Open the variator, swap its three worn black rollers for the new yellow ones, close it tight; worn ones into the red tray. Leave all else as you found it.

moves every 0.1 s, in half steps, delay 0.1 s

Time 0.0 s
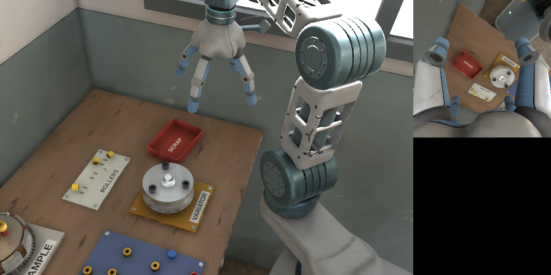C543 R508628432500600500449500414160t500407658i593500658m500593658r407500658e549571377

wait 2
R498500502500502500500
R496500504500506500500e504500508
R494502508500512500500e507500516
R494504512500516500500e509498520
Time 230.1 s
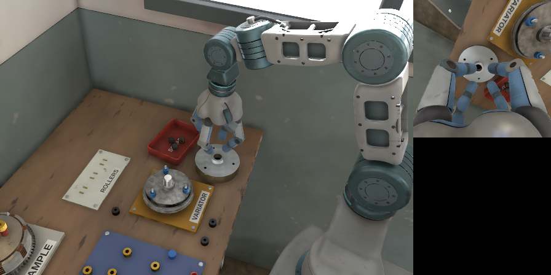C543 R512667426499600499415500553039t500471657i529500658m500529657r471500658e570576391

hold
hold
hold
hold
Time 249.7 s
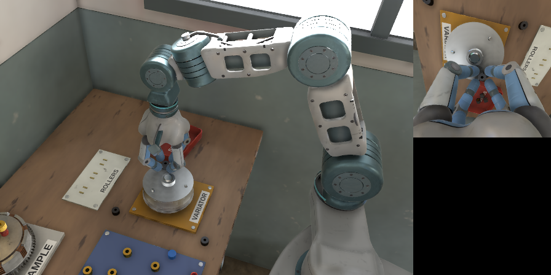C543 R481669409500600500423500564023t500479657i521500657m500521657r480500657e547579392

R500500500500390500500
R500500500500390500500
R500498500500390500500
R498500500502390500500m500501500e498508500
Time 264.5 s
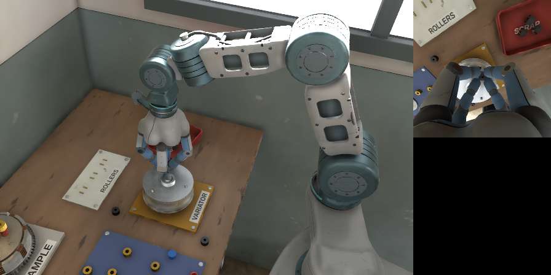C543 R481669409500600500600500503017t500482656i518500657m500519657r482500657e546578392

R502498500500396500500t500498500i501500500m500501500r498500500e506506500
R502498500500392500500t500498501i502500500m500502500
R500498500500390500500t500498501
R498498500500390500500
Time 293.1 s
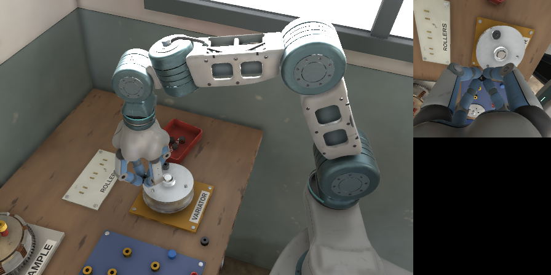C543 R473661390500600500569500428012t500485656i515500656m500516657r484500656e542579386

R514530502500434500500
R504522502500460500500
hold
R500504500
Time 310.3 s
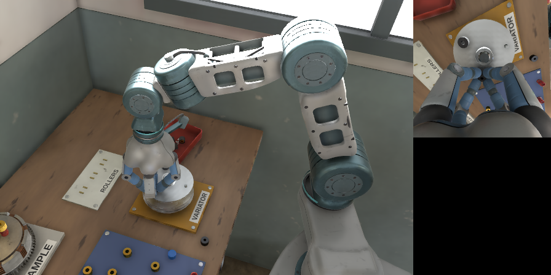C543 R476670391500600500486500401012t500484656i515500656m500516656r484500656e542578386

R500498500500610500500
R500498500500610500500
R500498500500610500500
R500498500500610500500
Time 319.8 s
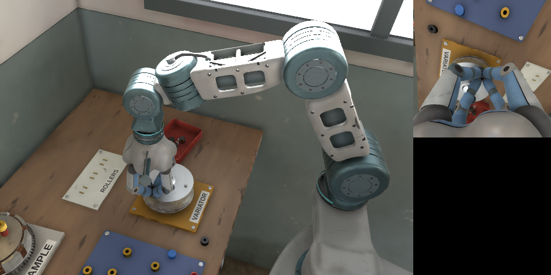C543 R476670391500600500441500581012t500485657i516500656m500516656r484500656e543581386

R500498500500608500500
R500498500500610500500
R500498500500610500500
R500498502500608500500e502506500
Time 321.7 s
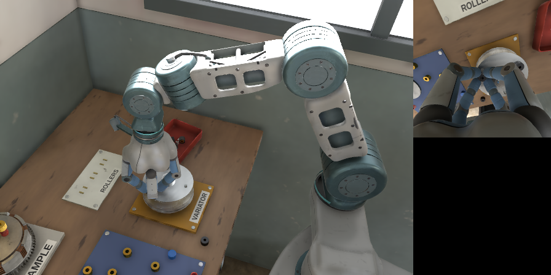C543 R476670391500600500599500516016t500483657i517500657m500518657r483500657e543581386

R500494500500416500500
R502496500500396500500t500499500
R500496500500392500500t500498500i501500500m500501500r499500500
R500498500500392500500i501500501r499500501
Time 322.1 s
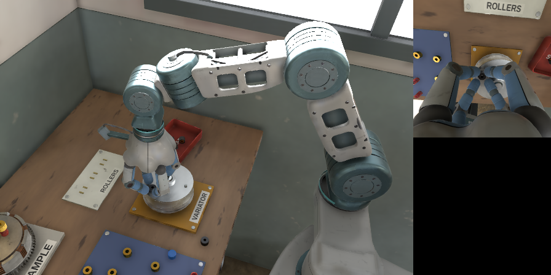C543 R476669391500600500579500561019t500481657i519500657m500519657r481500657e544581386

R500498500500392500500i502500501m500501501r498500501
R500500500500392500500m500501501
R500500500500392500500
R500500500500390500500
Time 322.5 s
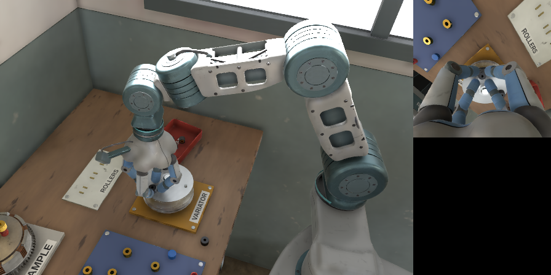C543 R476669391500600500503500600023t500479657i521500657m500521658r479500657e544580386

R500500500500390500500e504508498
R500500500500392500500
R502500500500392500500
R498500500500392500500
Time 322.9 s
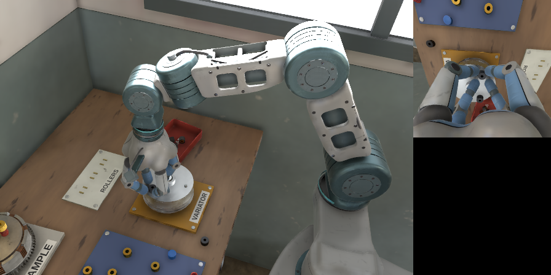C543 R476669391500600500439500579023t500479657i521500657m500521658r479500657e544581386

R498500500500392500500
R500498500500392500500
R500500500500390500500
R500500500500390500500
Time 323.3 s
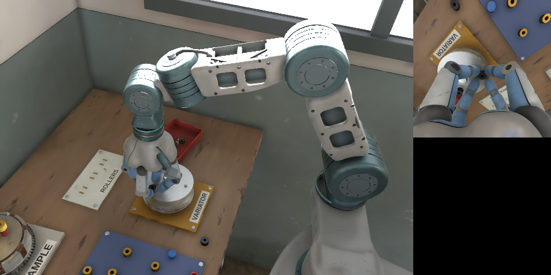C543 R476668391500600500400500504023t500479657i521500657m500521658r479500657e544580386

R500500500500392500500
R500500500502392500500
R500500500502392500500e500502498
R500500500500392500500
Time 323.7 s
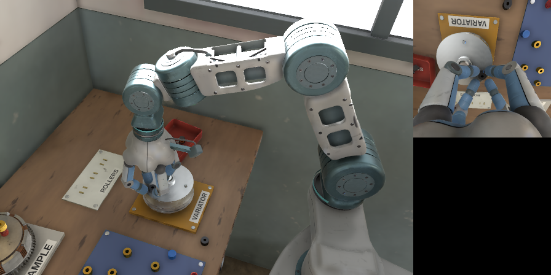C543 R476669391500600500427500432023t500479657i521500657m500521658r479500657e543580386

R500502500500392500500
R500504500500390500500
R500506500500390500500
R500504500500392500500
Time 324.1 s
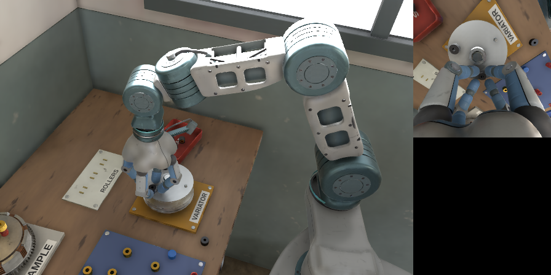C543 R476669391500600500486500401023t500479657i521500657m500521658r479500657e543580386

R500504498500400500500
R500502498500434500500
Re506506500
hold
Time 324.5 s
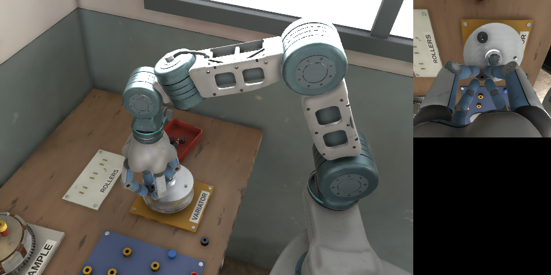C543 R475670391500600500552499414023t500479657i520500657m500521658r479500657e543580386

R502500502
Ri502500501
hold
Rt500504501i497500501m500494500r505500500
R500502500i497500501
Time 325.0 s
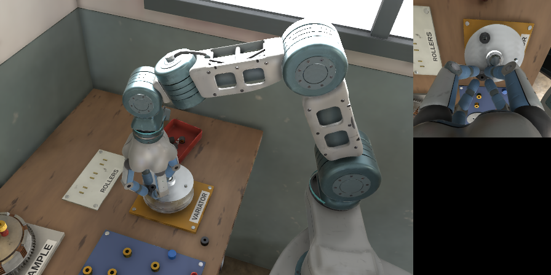C543 R476670391500600500551500414022t500480657i519500657m500520658r479500658e543580386

R500502500500502500500t500504501i496500501r505500500
R500502500500504500500t500501499i498500499m500497499r502500499
R500502500500512500500t500506496i491500495m500490495r509500495
R500502500500546500500t500511493i484500490m500483490r516500490
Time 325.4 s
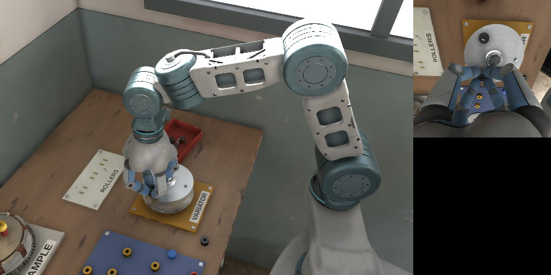C543 R476670391500600500548500412015t500483657i517500657m500516658r483500657e543580386

R500502500500584500500i484500491m500483490r517500491
R500500500500604500500t500508496i487500493m500486492r514500493
R500500500500608500500t500509496i485500492m500484491r515500492
R500500500500608500500t500510495i483500491m500482490r517500491
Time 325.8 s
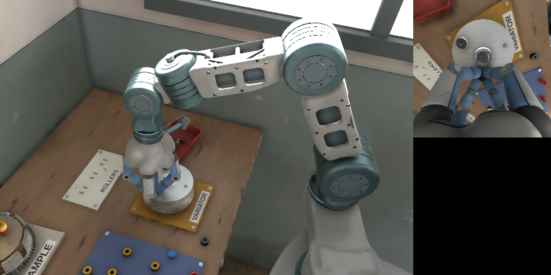C543 R476670391500600500492500400013t500484656i516500657m500516657r484500657e543579386

R500500500500608500500t500511494i482500490m500481489r519500490
R500500500500608500500
R500500500500610500500r518500490
R500500500500610500500
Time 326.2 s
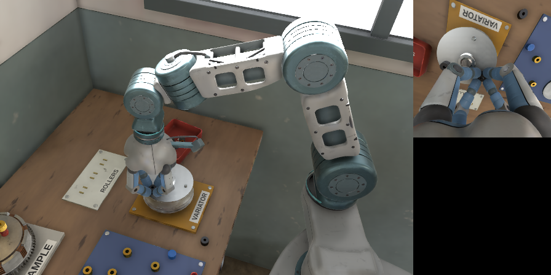C543 R476670391500600500418500442012t500484656i515500656m500515657r484500657e543579386

R500500500500608498500
R500500500500608498500
R500500500500608500500
R500500500500608500500
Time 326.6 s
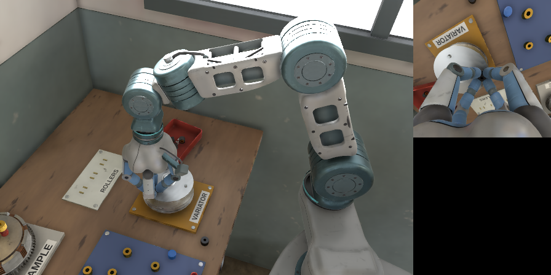C543 R475670391500600500401500516012t500484656i515500656m500515657r484500657e542578386

R500500500500610500500
R502500500500610500500
R502500500500608500500
R500500500500608500500
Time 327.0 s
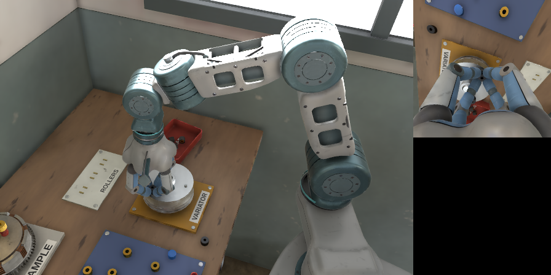C543 R476670391500600500434500575012t500484656i515500657m500515657r484500657e542578386

R500500500500608500500
R500500500500608500500
R500500500498610500500
R500500500500610502500
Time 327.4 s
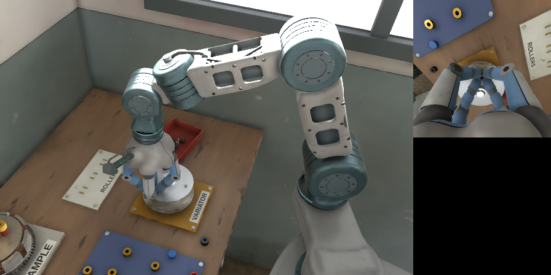C543 R476670391500600500506500600012t500484656i515500656m500515657r484500657e542577386

R500500500500608500500
R500500500500608500500
R500500500500610500500
R500500500500610502500
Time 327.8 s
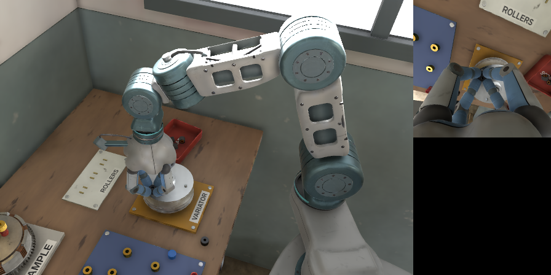C543 R476670391500600500581500559012t500484656i515500656m500515657r484500657e541576386

R500500500500602500500
R500500500500566500500e510522506
hold
hold
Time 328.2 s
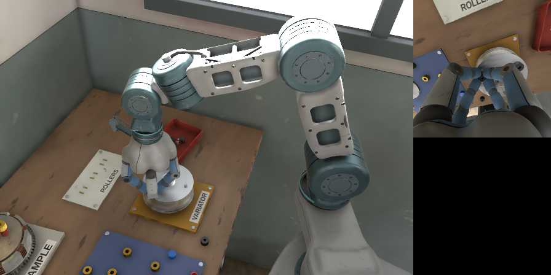C543 R476670391500600500599500514012t500484656i515500656m500515657r484500657e542579386

Re512518496
hold
hold
hold
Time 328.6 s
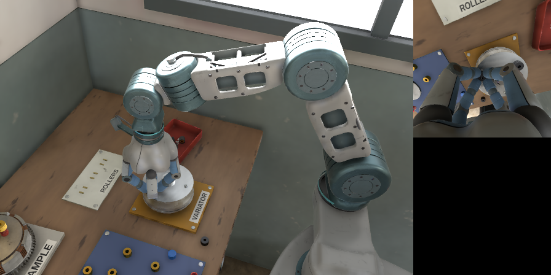C543 R476670391500600500599500514012t500484656i515500656m500515657r484500656e543582386

R500498500t500505498i491500495m500490495r510500495
R500498500500498500500t500499500i501500500m500499500r499500500
R500496500500496500500t500498500i502500500m500502500r498500500
R500494500500488500500t500498500i502500500m500502500r498500500
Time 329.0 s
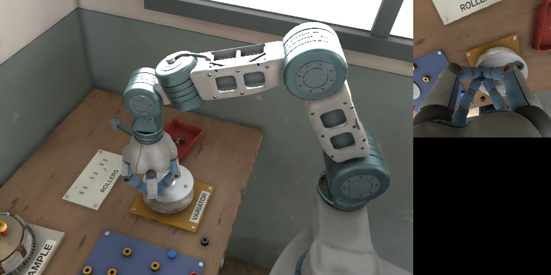C543 R476670391500600500599500515015t500482657i517500657m500516657r483500657e543582386

R500494500500452500500
R500496500500412500500
R500496500500392500500
R500494500500388500500i502500500m500502500r498500500
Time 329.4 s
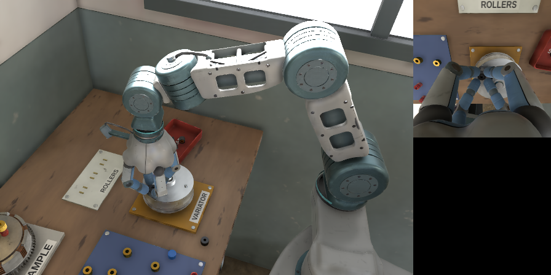C543 R476669391500600500584500555017t500481657i518500657m500518657r482500657e544581386

R500496500500386500500t500499500m500503500
R500498500500386500500t500498501i502500501r498500501e500502500
R500500500500386500500i502500501
R500500500500388500500r499500501
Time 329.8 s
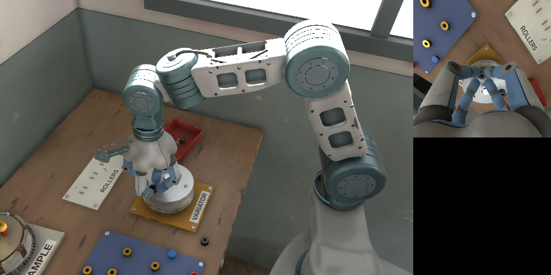C543 R476669391500600500518500598021t500480657i520500657m500520657r480500657e544580386

R500500500500388500500i501500500r499500500
R498500500500386500500m500501501
R500500500500386500500
R500500500500388498500e502506498
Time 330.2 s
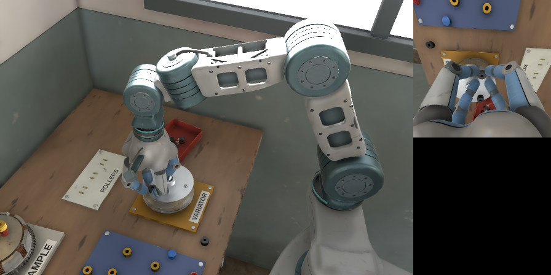C543 R475669391500600500440500580023t500479657i521500657m500521657r479500657e544580386

R500500500500388498500
R500500500500388500500
R500500500500386500500
R500498500500386500500
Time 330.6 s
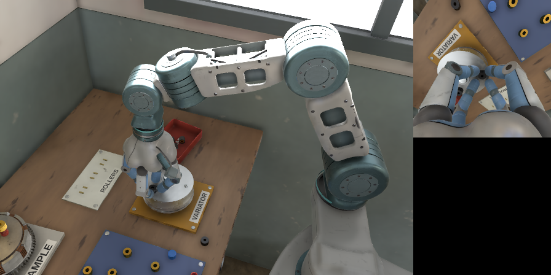C543 R475669391500600500401500512023t500479657i521500657m500521658r479500657e544580386

R500500500500388500500
R500502500500388500500
R500500500500386500500
R500500500500386500500t500499500e502502500
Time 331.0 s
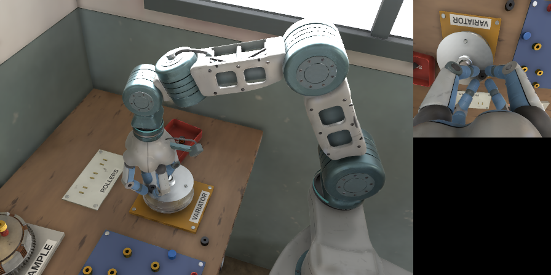C543 R476669391500600500423500436023t500479657i521500657m500521658r479500657e544580386

R500502500500388500500
R500504498502388500500
R500504498502386500500
R500504500500386500500
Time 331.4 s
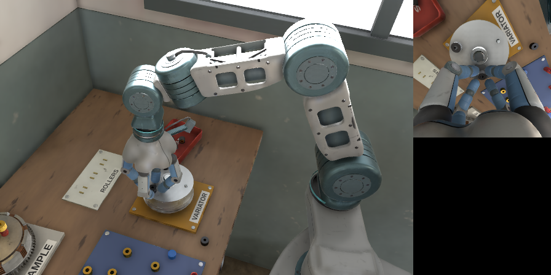C543 R476669391500600500504500400024t500478657i521500657m500521658r479500657e543580386

R500504502500388500500
R500504500500394500500
R500502500500432500500
R500502502500474500500
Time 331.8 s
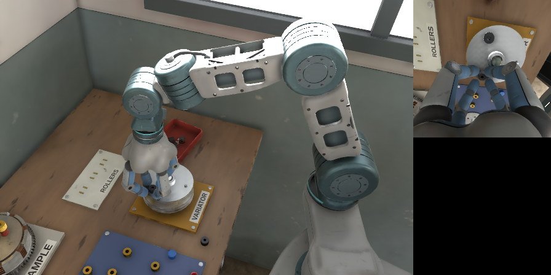C543 R475670391500600500567500425024t500478657i519500656m500521658r479500657e543579386

Ri503500501e506506500
Ri504500502
hold
Ri505500502
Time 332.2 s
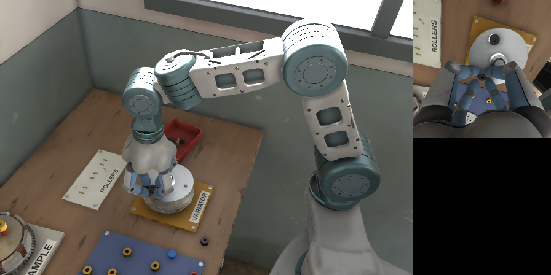C543 R475670391500600500568500427024t500478657i519500657m500521658r479500657e543580386

Rt500505500i498500501m500494499r505500500
Ri497500501
R502504500500502500500t500505500i497500501m500494500r505500500
R500504500500504500500t500501499i500500499m500499499r501500499
R500502500500528500500t500505497i493500496m500491496r508500496
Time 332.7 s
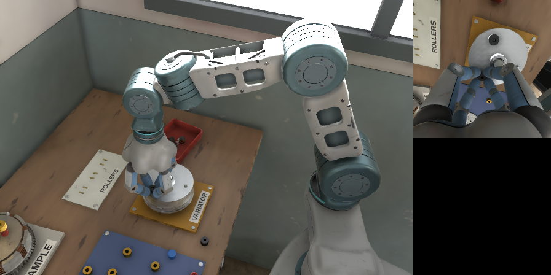C543 R476670391500600500567500426016t500483658i517500658m500517658r482500658e543580386

R500504500500566500500t500510494i485500491m500484491r516500491
R500502500500594500500t500512494i481500490m500480489r519500489
R500502500500606500500t500511494i482500490m500482489
R500500500500608500500i483500491
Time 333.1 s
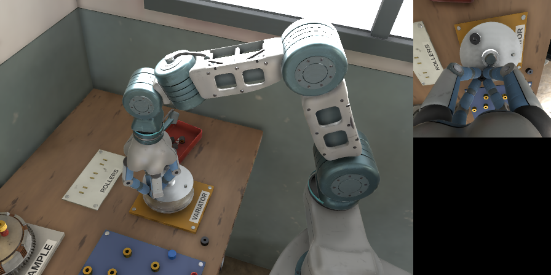C543 R476670391500600500514500401012t500484656i515500656m500516656r484500656e543579386

R500500500500608500500
R500500500500608500500
R500500500500606500500m500482490
R500500500500606500500
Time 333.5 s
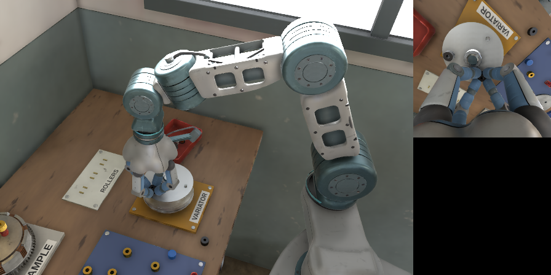C543 R476670391500600500449500414012t500484656i515500656m500516656r484500656e543579386

R500500500500608500500
R500500500500608500500
R500500500500608500500
R500500500500606500500
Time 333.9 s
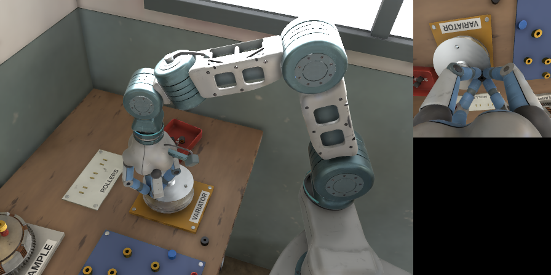C543 R476670391500600500403500474012t500484656i515500656m500516656r484500656e542578386

R500500500500606500500
R500502500500608500500
R500502500500608500500
R500502500500584500500
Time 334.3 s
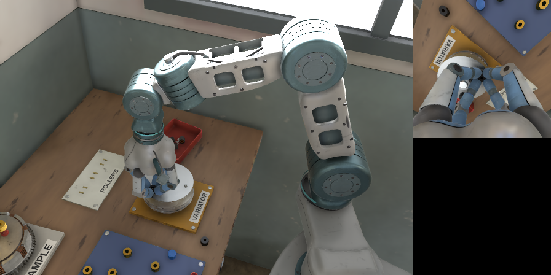C543 R476671391500600500413500548012t500484656i515500656m500516656r484500656e542578386

R500500500498544500500
hold
hold
hold
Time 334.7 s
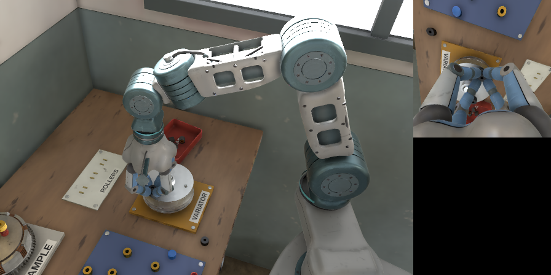C543 R476670391500600500430500571012t500484656i515500656m500516656r484500656e542578386

R500502500500508500500t500516491i474500483m500474483r526500483
R500502500500522500500t500519489i470500480m500470479r530500480
R500502500500558500500i470500479m500469479r530500479
R500502500500592500500
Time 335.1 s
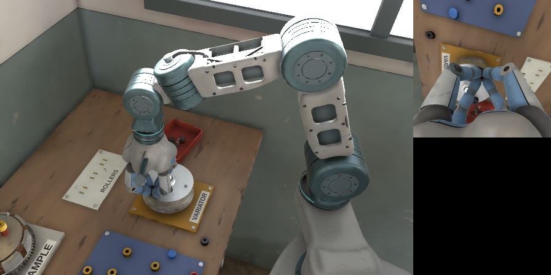C543 R475671391500600500438500578012t500484656i515500656m500515656r484500656e542578386

R502502500500610500500t500519488
R500502500500610500500
R500502500500592500500
R500502500500572500500
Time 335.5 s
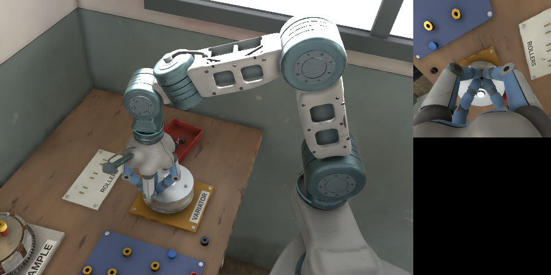C543 R476671391500600500513500599011t500484656i515500656m500515656r484500656e542577386

R500502500500556500500
R500502498500542500500
R500502498500524500500
R500502500500510500500
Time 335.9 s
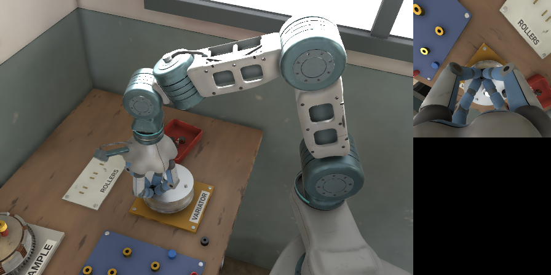C543 R476671391500600500541500591011t500484655i515500656m500514656r485500656e542577386

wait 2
Rt500510495i484500491m500484491r516500491
Rt500501500i501500500m500501500r501500500
Rt500498500i502500500m500502500r498500500
Rt500496500i504500500m500504500r496500500
hold
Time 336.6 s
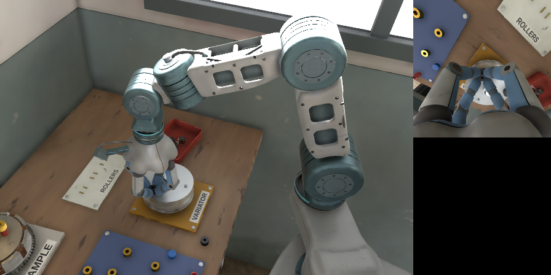C543 R476671391500600500543500590016t500482656i518500656m500517656r483500656e542577386

hold
Rt500500499
Rt500501499r498500500
R500492498t500501500
R500478498i502500501m500502501
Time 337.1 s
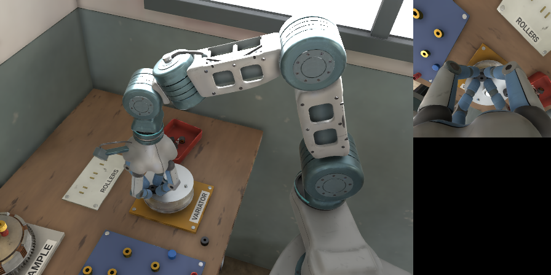C543 R476671391500600500543500590019t500480655i519500656m500518656r481500655e541577386

R504460496500484500500t500499501i503500501m500503501r498500501
R514448492500456500500t500497501i503500501m500504501r498500501
R529454479500428500500t500497501i503500501r497500501
R547474466500410500500t500497501m500503501r498500501
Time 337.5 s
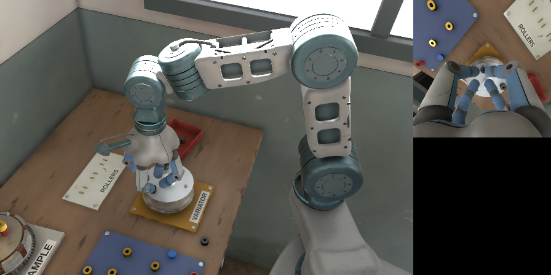C543 R477662390500600500524500597023t500479656i521500657m500521657r479500656e545575385

R559496458500402500500t500498501i502500501r498500501
R563512458500400498500
R561524458500400498500
R557532458498400498500
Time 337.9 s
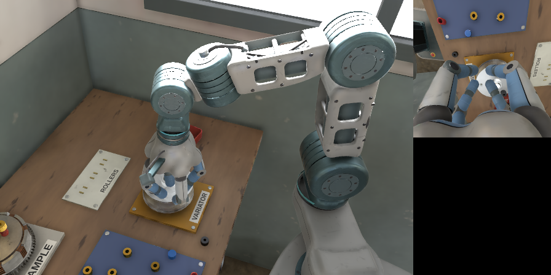C543 R490662381500600501455499589028t500477657i523500657m500523657r477500657e557573384

R557538460498400498500
R553546464500400498500
R547552468500400500500
R539558471500402500500
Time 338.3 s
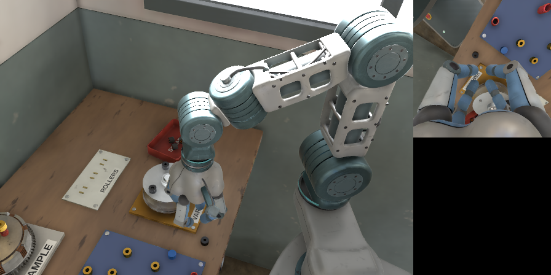C543 R502672372500600501404500529028t500477657i523500658m500523657r477500657e565572384

R529554479498416498500
R516544489500438498500
R506528496500462500500
hold
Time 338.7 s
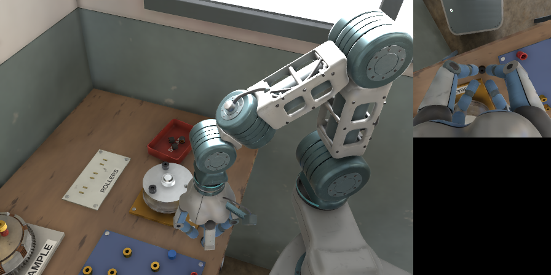C543 R506681369500600500402500482028t500477657i523500658m500523657r477500657e562572383

hold
R500500500500500500500
hold
R500502500
R500514500
R502528500e484506491
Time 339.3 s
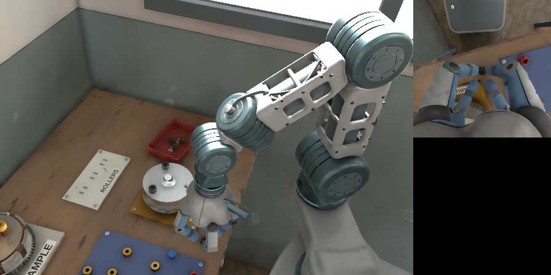C543 R506682369500600500402500480028t500477657i523500658m500523657r477500657e562572383

R502530500e484508491
R502522500
hold
hold
